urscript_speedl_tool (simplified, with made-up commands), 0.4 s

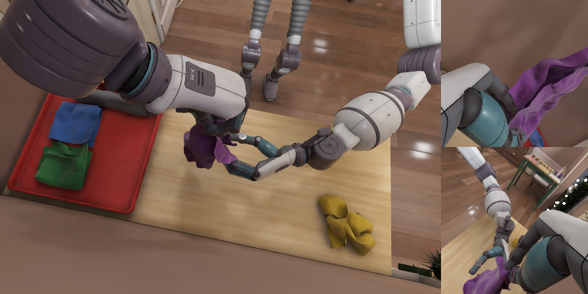R -2 392 169, 0 100 1, 100 0 -3, 0, tips 17 52 152, 30 63 154, 4 58 153. L 47 615 193, -86 6 51, 51 -1 86, 22, tips 21 -37 153, 30 -79 155, 6 -79 155. Base. Camera 765, 3 96 29, 100 -3 0

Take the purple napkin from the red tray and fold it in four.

right: speedl(in_tool([0.000, 0.000, 0.000, 0.00, 0.00, 0.00]), a=5)
right: rq_move(255)
right: set_thumb([0.000, 0.000, 0.000])
right: set_index([0.000, 0.000, 0.000])
right: set_middle([0.000, 0.000, 0.000])
left: speedl(in_tool([0.000, 0.000, 0.000, 0.00, 0.00, 0.00]), a=5)
left: rq_move(232)
left: set_thumb([0.001, -0.017, 0.000])
left: set_index([0.000, 0.012, 0.000])
left: set_middle([0.000, 0.013, 0.000])
set_base([0.000, 0.000, 0.000])
